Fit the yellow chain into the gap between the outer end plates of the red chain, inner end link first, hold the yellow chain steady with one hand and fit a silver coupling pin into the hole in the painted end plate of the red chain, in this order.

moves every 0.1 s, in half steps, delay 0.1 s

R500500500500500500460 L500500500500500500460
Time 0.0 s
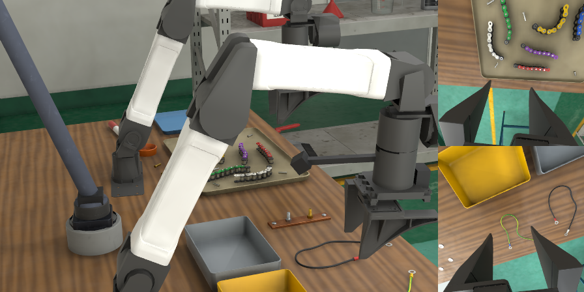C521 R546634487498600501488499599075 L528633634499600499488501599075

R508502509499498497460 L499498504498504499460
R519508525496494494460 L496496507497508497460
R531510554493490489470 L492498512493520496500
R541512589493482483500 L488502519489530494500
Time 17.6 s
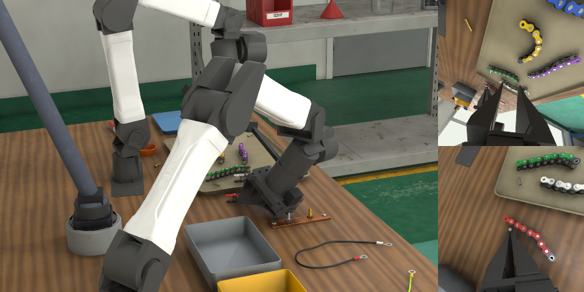C521 R503659586455583533568508573003 L498643635509588454581520555030

L497516522476520465500
L501520523479516462500
L502522520484510465500
L502526513488506473500
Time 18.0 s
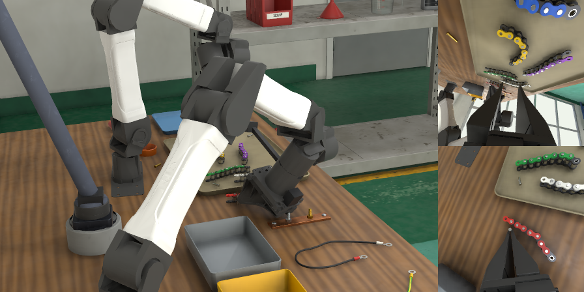C521 R503659586455583533568508573003 L498645640522579442590507544030

L502526507493504483500
L501524503495502490500
L500518500
hold
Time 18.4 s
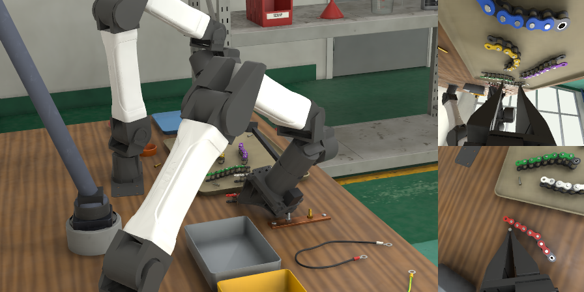C521 R503659586455583533568508573003 L499649641528574439591500541030

hold
L501504498
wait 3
R497490503502500501500 L496514501499502502500
R501468503505500497500 L492524504501502504500
R503460499505502497500 L490536505
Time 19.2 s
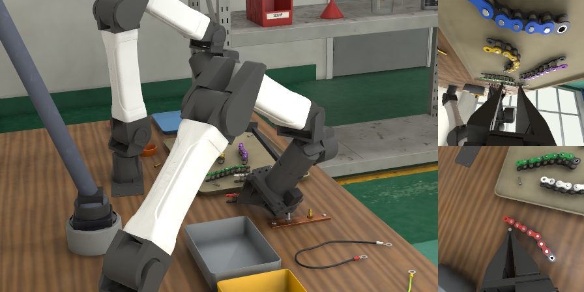C521 R503659586455583533568508573003 L499650641528574439591500541030

R501456496506502500500 L491544503501500504500
R501452498513504498500 L493546502
R499448502518504495500 L496542501
R498450499523504495500 L496532501
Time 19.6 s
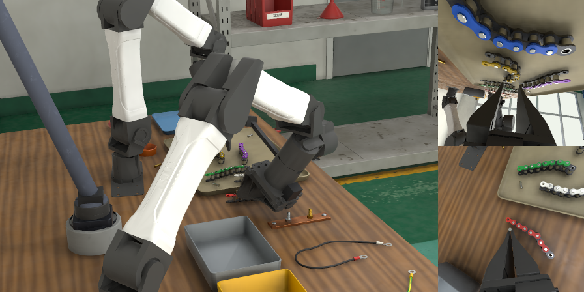C521 R504656586456583534568507573003 L498655642526575439591501541030

R499454497523502495500 L496524501
R497464497518502497500
R497472497513502498500
R499478497
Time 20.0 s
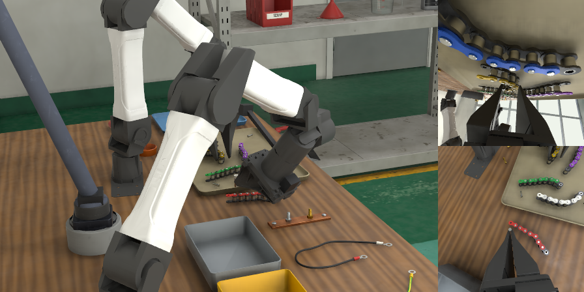C521 R503648586459580544569495572003 L498659642526575439591501541030

hold
hold
hold
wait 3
L498504499499500502470
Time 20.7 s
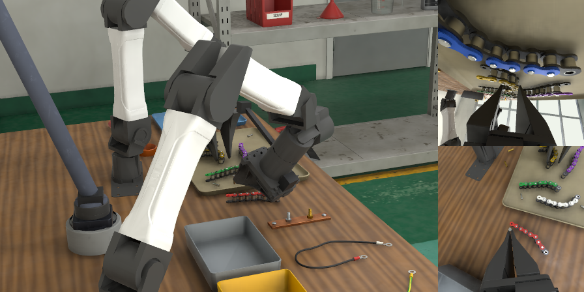C521 R503647585460579546569493572003 L498659642526575439591501541030

L500502500500500500500
hold
hold
hold
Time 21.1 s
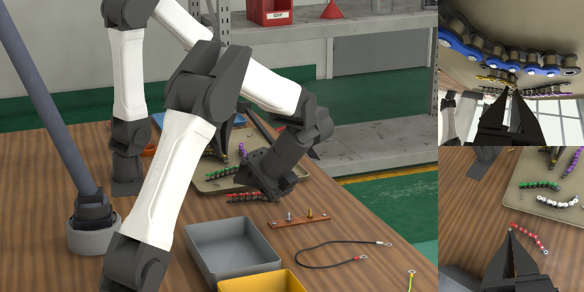C521 R503647585460579546569493572003 L498659642526575439591501540011

L500500500
L503486503503500499500
L509472505503500497500
L513450498504498495500
L520438490502496494500
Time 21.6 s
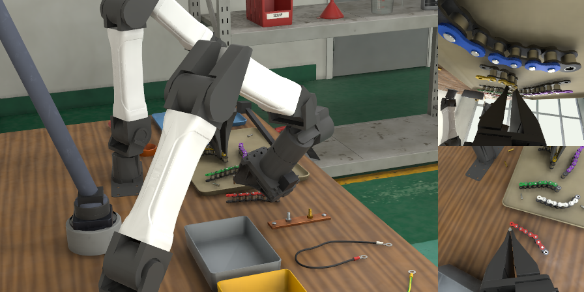C521 R503647585460579546569493572003 L498657641526575439591501540011

L532448472501486496500
L544468455501476498500
L555486440503464499500
L557496428504458499500
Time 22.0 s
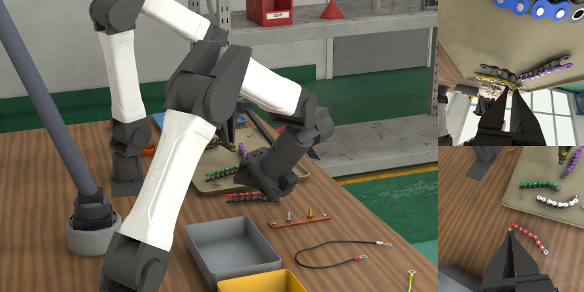C521 R503647585460579546569493572003 L503651637532576443588499548011

L551500418503452499500
L545500418501450496500
L535498423499450496500
L527498429499450496500
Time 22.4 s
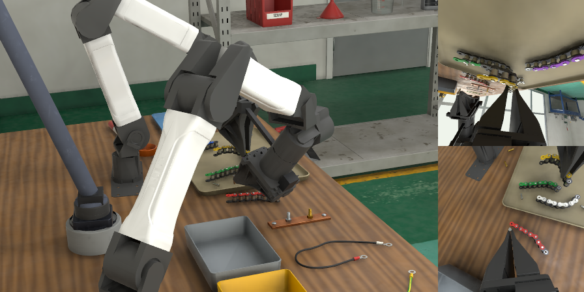C521 R503647585460579546569493572003 L512651624546577456571498570011

L517496440500450494500
L509496452500450494500
L503496465498450493500
L499496477500450494500
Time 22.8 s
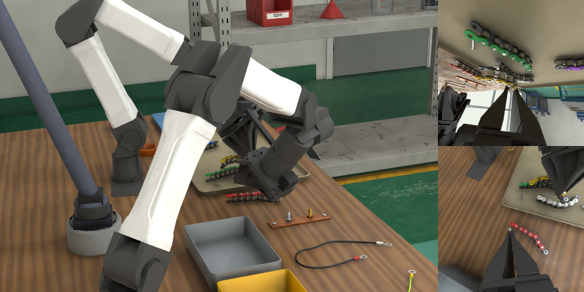C521 R503647585460579546569493572003 L514651615558576471548497588011

L494496486500450494500
L488498492501450496500
L485498495501450496500
L482494496499450496500
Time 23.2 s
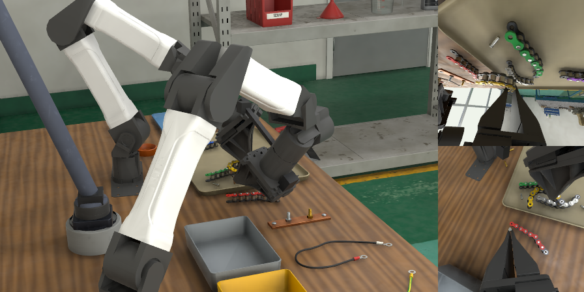C521 R503647585460579546569493572003 L512651612564576490520496598011

L482488496498450493500
L481482494499452491500
L471490491502452494500
L461498483503452499500
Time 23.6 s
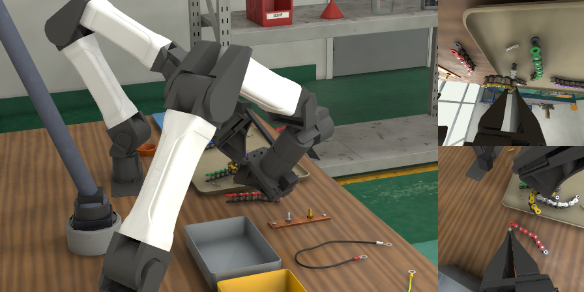C521 R503647585460579546569493572003 L509651611566574508492496600011

L453496468503458497500
L453492449502466492500
L454488428501482490500
L457488417501496490500
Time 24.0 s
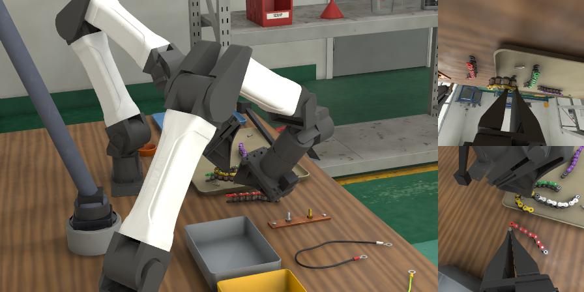C521 R503647585460579546569493572003 L499652606562574524470494595011

L460492414501510492500
L467502420500516494500
L476520444501516496500
L488538471503512499500
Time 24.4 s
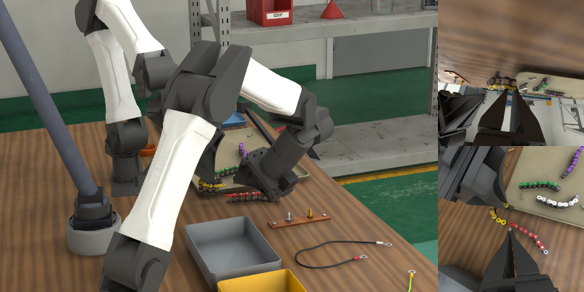C521 R503647585460579546569493572003 L492652592565573521475495597011

L501544490
L506544500500500500500
L507532504
L510520503
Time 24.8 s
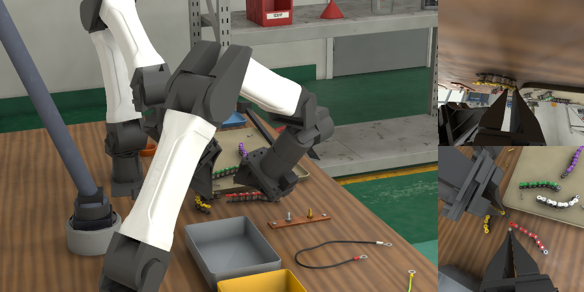C521 R503647585460579546569493572003 L492659590566573519478495597011

L504514508503500503500
hold
hold
hold
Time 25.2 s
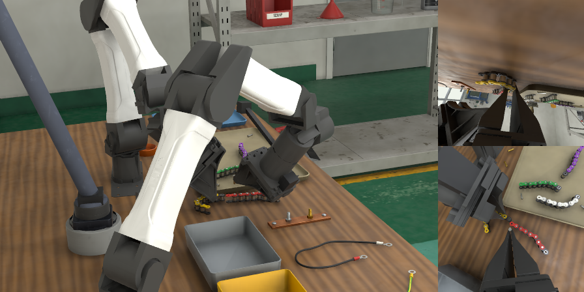C521 R503647585460579546569493572003 L493659589567572518477497597011

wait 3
L498508506504500506508
L503502499503500505500
L506500496501500504500
L505500491501502504508
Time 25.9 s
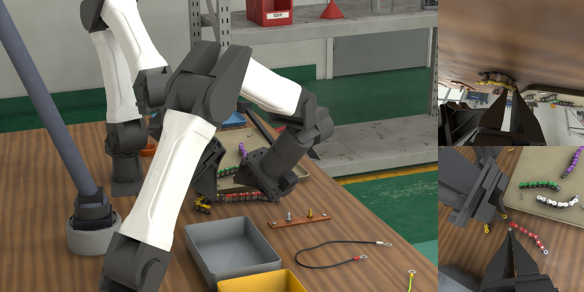C521 R503647585460579546569493572003 L494659589566573518477497597011

L507500490
L511500491498502506500
L513500492
L515500492
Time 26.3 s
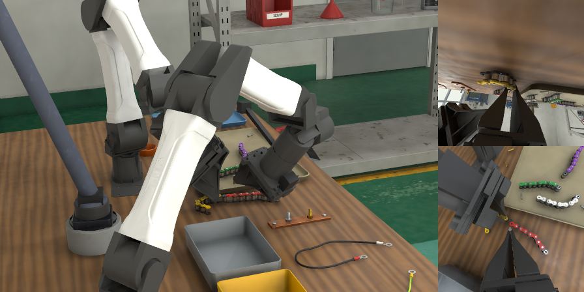C521 R503647585460579546569493572003 L495659588565573518477496597012

L514500494
hold
L508498494
hold
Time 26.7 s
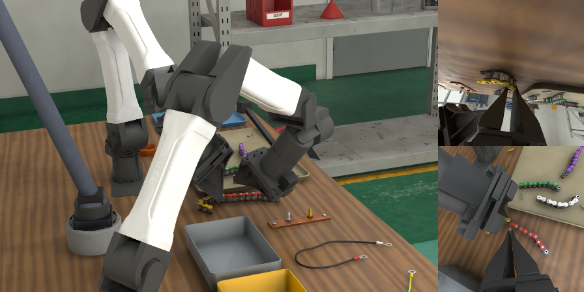C521 R503647585460579546569493572003 L497659588564574518477496597012

hold
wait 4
L502498488496500499500
L501498484492498498500
L501498484
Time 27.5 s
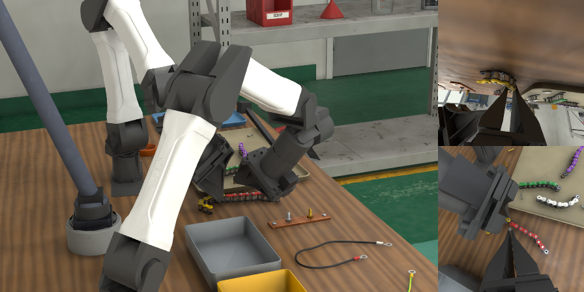C521 R503647585460579546569493572003 L497659588564574518478496597012

L501498484492498498500
hold
hold
hold
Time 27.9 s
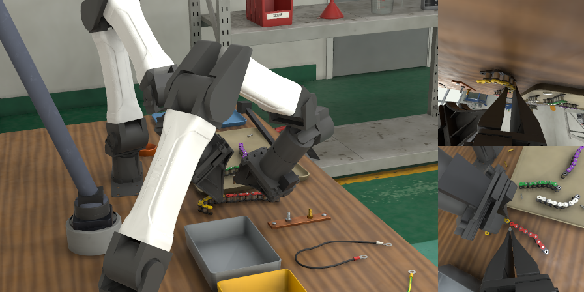C521 R503647585460579546569493572003 L496659587565574517476499597012

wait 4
R494494504503502499500
R489500507503502497500
R487506508503506497500
R483510513503508497500
R480512517503510497500
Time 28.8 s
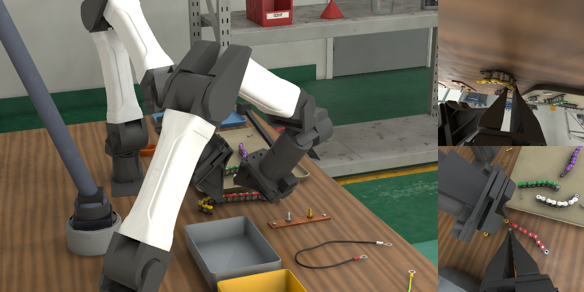C521 R502648586461579547570493571003 L496659587565574517476499597012

R482512517503510497500
R486510512501508496500
R491506510501506496500
R494502506
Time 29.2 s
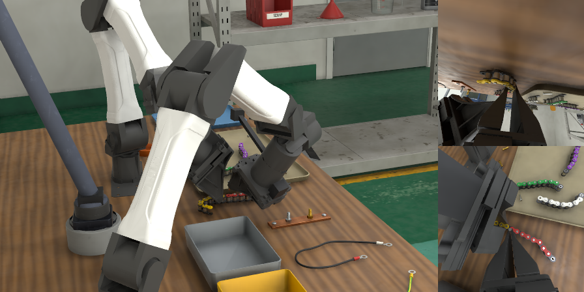C521 R499651589464579550574492567003 L496659587565574517476499597012

hold
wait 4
R497494501501502498500
hold
hold
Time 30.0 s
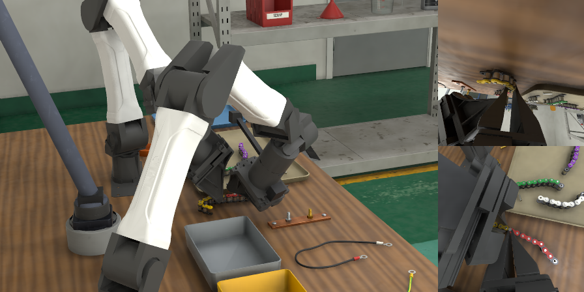C521 R499652589465579550575491566003 L496659587565574517476499597012

R497492501
hold
R499494502500502500500
R499496502499506502500
hold
R499496502499504502500
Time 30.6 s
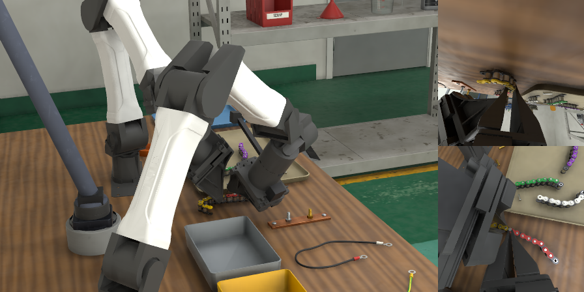C521 R499653589465579551576493564003 L496659587565574517476499597012

R497496501
R497494501500500500500
R497494501
hold
hold
hold
hold
R499494502
hold
R499494502500500500500
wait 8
R499490504501502503500
R496488505500504506500
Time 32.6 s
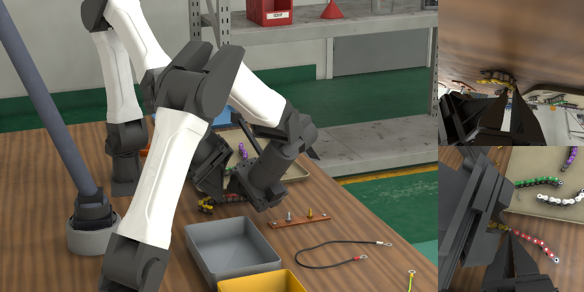C521 R499653589465579550577494563003 L496659587565574517476499597012

hold
hold
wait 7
R499498504501504504500
R501504504498506506500
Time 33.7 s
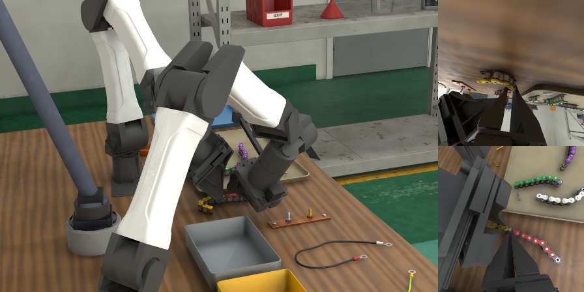C521 R499653589464579550578496562003 L496659587565574517476499597012

R497510503496504507500
R496516501
R496520499
R496520501496500505500
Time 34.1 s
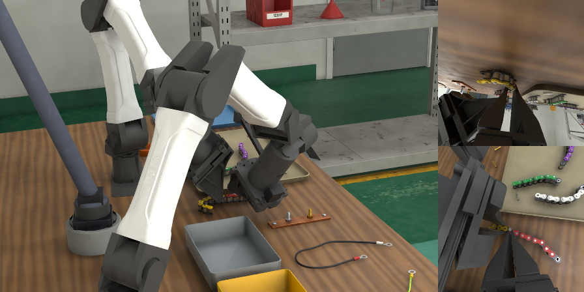C521 R499653590464579550580498560003 L496659587565574517476499597012

R496520501496500505500
R496520499496502505500
R496518499496502505500
R499520497
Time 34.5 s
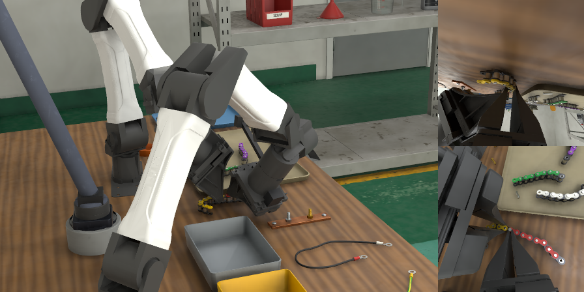C521 R499655589463579549580499561003 L496659587565574517476499597012

R496522499496500505500
hold
hold
hold
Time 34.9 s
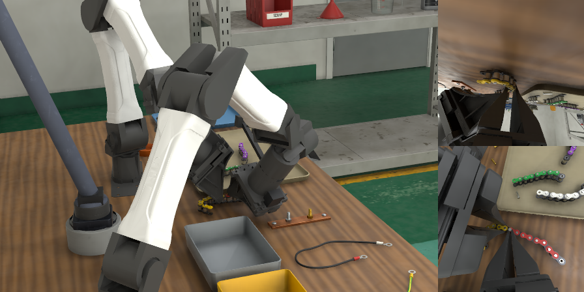C521 R499655589462578549580500561003 L496659587565574517476499597012

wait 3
R499510497496500499500
R499502497499500496500
R499504496498502493500
R499508496499502491500
R500508494497502489500
R501510492498502487500
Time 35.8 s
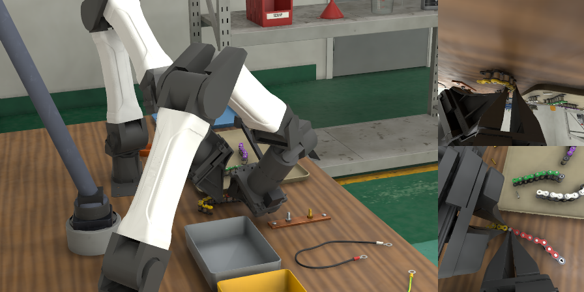C521 R498655589464579550580498560003 L496659587565574517476499597012

R499512491496502486500
R499512489
R501510492496502492500
R500506494497502495500
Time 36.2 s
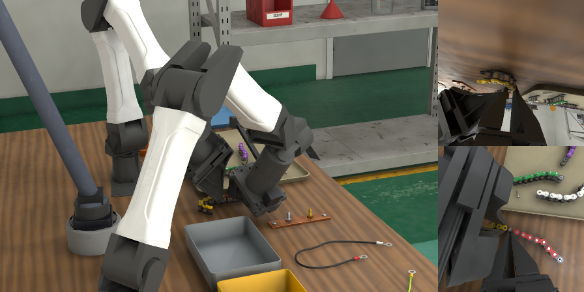C521 R498655589468580551579493560003 L496659587565574517476499597012

R499502496499502496500
R501498498
hold
R501498498
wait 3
R501498498499500497510
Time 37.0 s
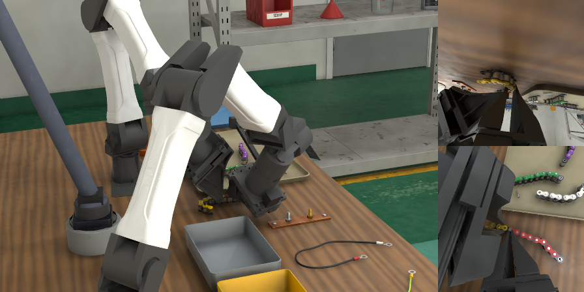C521 R498655589469580552580492560003 L496659587565574517476499597012

hold
R501488503501500498500
R504474508503500497500
R506464506505498497500
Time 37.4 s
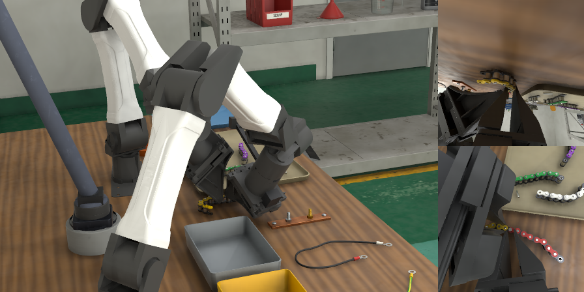C521 R499655589469580552580492560013 L496659587565574517476499597012

R508460507507494498500
R502472507504484501500
R499486508500476506500
R499496510499476508500
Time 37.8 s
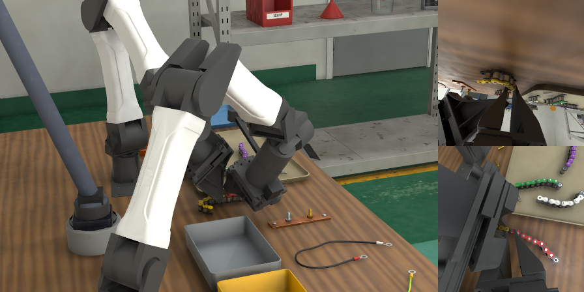C521 R499651590466579551576492564013 L496659587565574517476499597012

R499504508498478508500
hold
hold
hold
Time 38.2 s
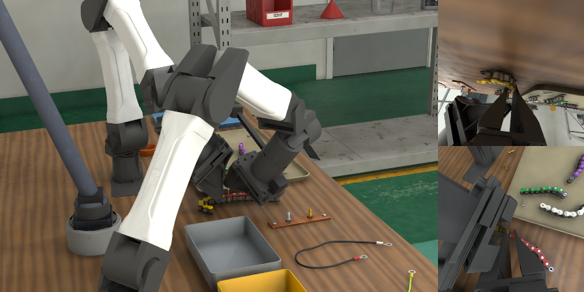C521 R498651591458578546569494572013 L496659587565574517476499597012

hold
R504502501501498503500
hold
hold
hold
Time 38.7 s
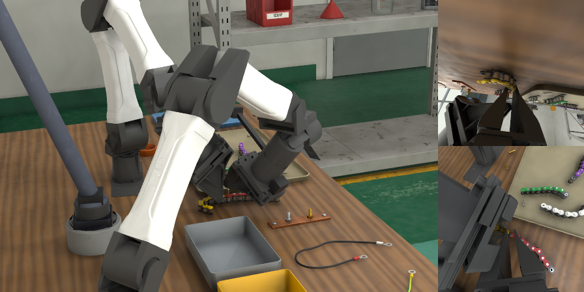C521 R498651591458578546568494573013 L496659587565574517476499597012

R502502501499500502487
R500500500500500500500
R495492503502500501500
R491490501
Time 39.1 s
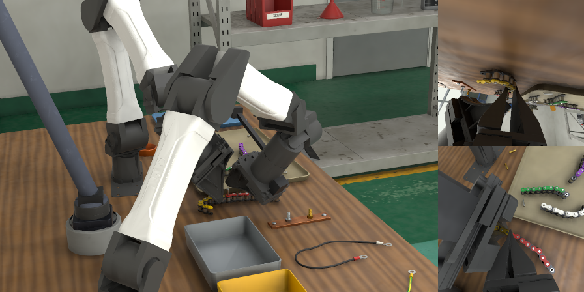C521 R498651591458578545568495573000 L496659587565574517476499597012

R490504499499500502500
R489520496497500503500
R490524497497500503500
R490526499
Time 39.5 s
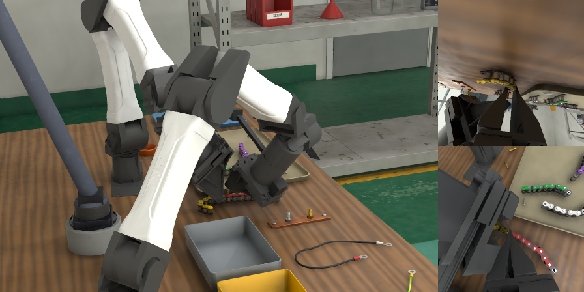C521 R497652591457578545568495573000 L496659587565574517476499597012

R490534497495500503500
R491540495
R492544493493500502500
R492546493491500501500
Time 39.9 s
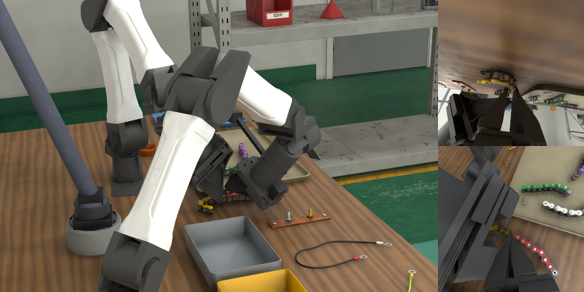C521 R497654591457578546568495573000 L496659587565574517476499597012

R493550489489500503500
R494556486485500501500
R495570477479502500500
R497584470474502496500
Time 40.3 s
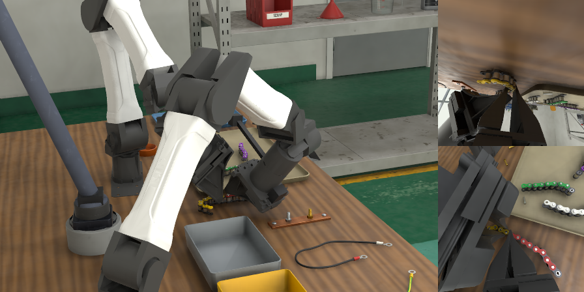C521 R497655591457578545568495573000 L496659587565574517476499597012

R498596460468502494500
R496608453464502495500
R497610451462502494500
R498608453
R498594460468502494500
R497574470476502497500
R495550484485500500500
R493528496493500502500
R493524496495500503500
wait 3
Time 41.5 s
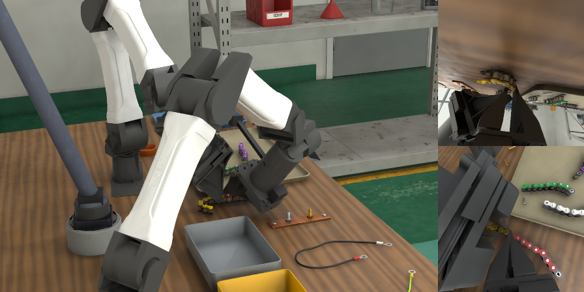C521 R497655591457577546568495573000 L496659587565574517476499597012

hold
R505500497499500497500 L502498492
R515474499504502495500 L502498494
R516458497506500496500
R518444495
R532436485504500493500 L501492496497500497500
R547432471502500488500 L501488498497498495500
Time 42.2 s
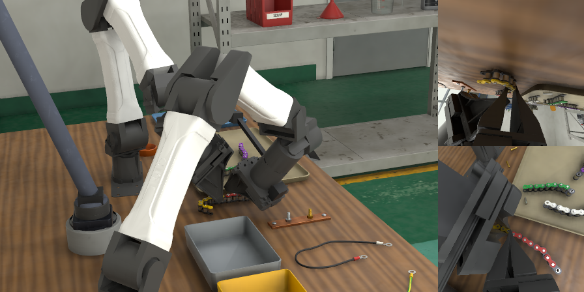C521 R498652590456578545568495573000 L496659587565574517476499597012

R558434451497500482500 L497492501
R564440432492500479500 L492496504501498498500
R565444416485498476500 L492498506
R566446406481496473500 L492498504
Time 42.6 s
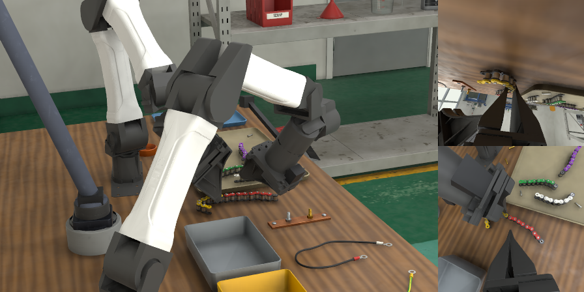C521 R505644583462581544568493573000 L496659587565574517476499597012

R561446406481496473500
R555450413483496474500 L497496503
R545456430486498479500 L499496504501500496500
R535464450490498484500
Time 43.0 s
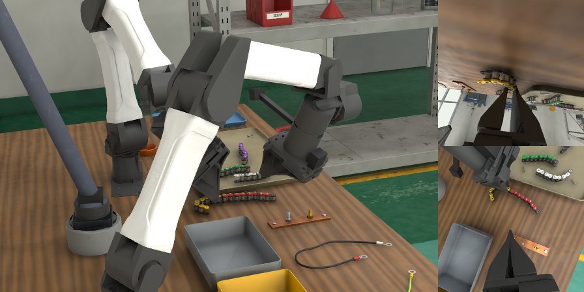C521 R516637565473591531565493576000 L494659587565574517476499597012

R522474471
hold
hold
hold
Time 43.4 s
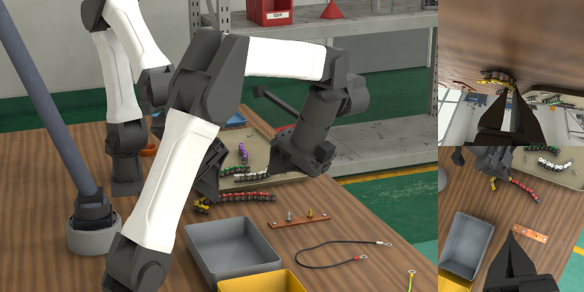C521 R518635561476593528564494576000 L494659587565574517476499597012

R508484496
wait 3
L501496503499500497490
L500496500
hold
hold
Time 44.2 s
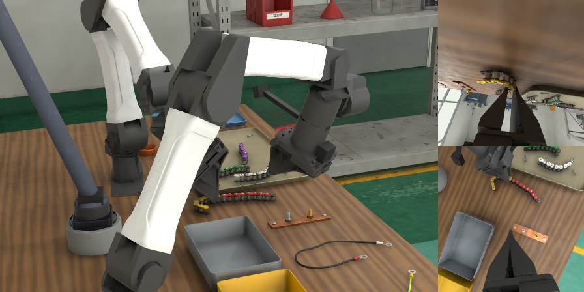C521 R518635561476593528564494576000 L494659587565574517476499597011

L503490497
L504484493497500497500
L506480494
L507478492494500498500
